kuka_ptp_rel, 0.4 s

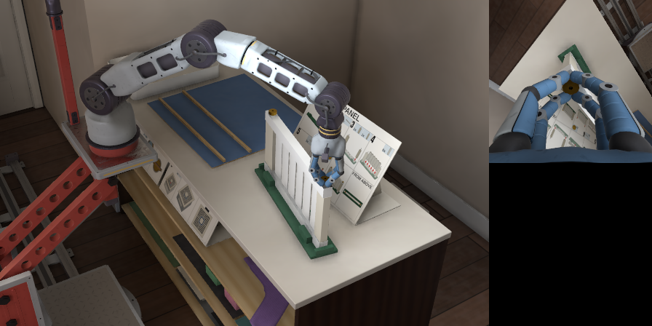R joints 57 52 57 0 72 166, 638 -606 269, 0 0 -100, -74 67 0, 0, tips 19 -8 147, 18 7 146, -18 9 147, -18 -7 146. Torso joints 494. Base. Camera -318 -1787 1404, 41 70 -58, 86 -51 0

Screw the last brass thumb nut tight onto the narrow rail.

PTP_REL {A1 -0.03, A2 -0.38, A3 -0.65, A4 -0.14, A5 0.97, A6 -30.51}
GRIP(22.2)
SET_thumb({thumb_x 0.0, thumb_y -7.7, thumb_z 0.0})
SET_index({index_x 0.0, index_y 9.0, index_z 0.0})
SET_middle({middle_x 0.0, middle_y 8.3, middle_z 0.0})
SET_ring({ring_x 0.0, ring_y -7.9, ring_z 0.2})
